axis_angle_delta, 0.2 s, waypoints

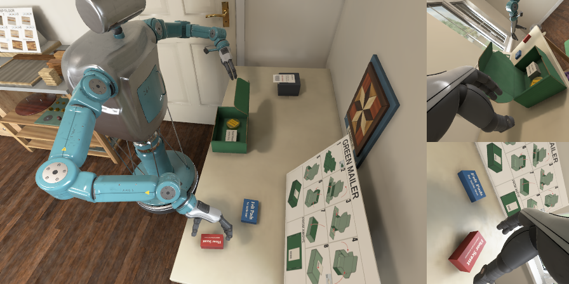R 528 -510 824, 6 -36 -93, 99 17 0, 94, tips 15 -8 124, 21 101 126, 4 102 125. L 466 237 918, 34 -25 -91, -37 85 -37, 46, tips 15 -16 125, 21 -78 125, 4 -78 126. Base. Camera 665 -751 1561, -22 63 -74, 97 23 -10

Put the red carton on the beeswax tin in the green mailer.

right position: 0.0 0.0 -3.4; rotation: -0.70 0.07 0.71 0.7; gripper: 9.4; thumb: 0.0 0.0 0.0; index: 0.0 -0.1 0.0; middle: 0.0 0.0 0.0
left position: 0.0 0.0 0.0; gripper: 4.6; thumb: 0.0 0.0 0.0; index: 0.0 0.0 0.1; middle: 0.0 0.0 0.0
base: 0.0 0.0 0.0
